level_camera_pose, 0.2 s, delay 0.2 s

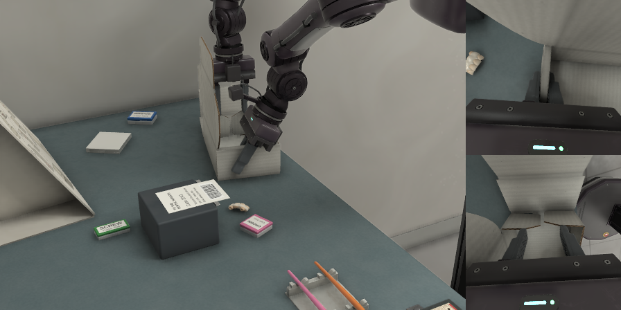R -20 537 1314, 1 100 -7, 97 1 23, 53. L -10 585 1112, -50 86 -10, -19 0 98, 9. Base. Camera 614, -1 45 89, 100 3 0
R495634578501600493597501523053 L498646528450586490481500598009 B500500500

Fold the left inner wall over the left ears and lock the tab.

R495637578502600492597500523052 L498652528450586491481500598008
